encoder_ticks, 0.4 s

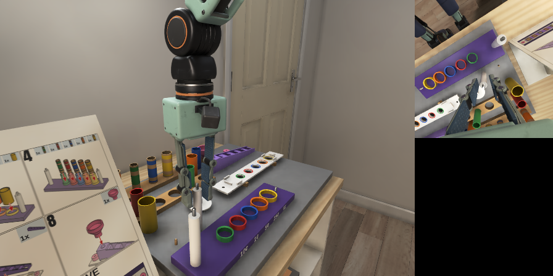R joints -40 31 -29 109 21 45 14, 473 136 104, 0 0 -100, 25 97 0, 32. Torso joints 342. Base. Camera 193 414 345, 64 -70 -32, -74 -67 -1
1593,2402,1721,3290,2283,2557,2208,32,342,0,0,2048

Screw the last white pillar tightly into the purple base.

1593,2403,1722,3291,2284,2554,2208,15,342,0,0,2048
